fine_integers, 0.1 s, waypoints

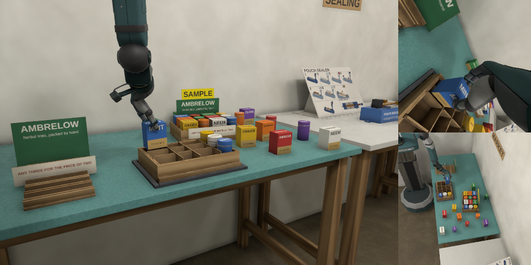R 382 456 132, 42 -4 -91, 9 100 0, 42, tips 15 18 124, 21 74 126, 4 75 125. Base. Camera 39 -328 322, 53 81 -25, 84 -55 0
38244,45620,13170,1191,27022,-267,4173,1515,1768,12423,2066,7430,12564,401,7452,12539,0,0,0

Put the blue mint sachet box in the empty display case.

38227,45685,12081,1157,27040,-209,2655,1569,2562,12321,2044,6996,12512,411,7137,12499,3,0,5
